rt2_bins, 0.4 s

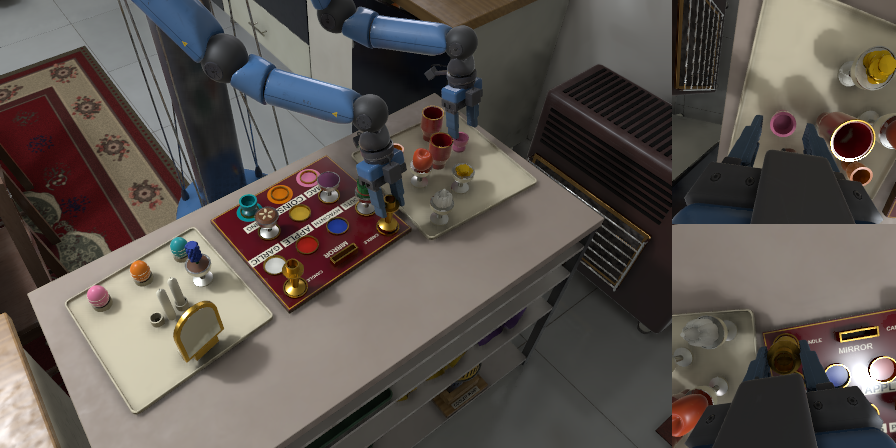R 637 74 93, 34 0 -94, 0 -100 0, 43. L 546 406 76, 23 0 -97, 0 -100 0, 58. Base. Camera 1229 -521 1029, -51 38 -77, 62 78 -2

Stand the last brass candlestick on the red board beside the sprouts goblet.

0 128 128 121 128 128 128 152 128 128 102 128 128 128 97 128 128 128
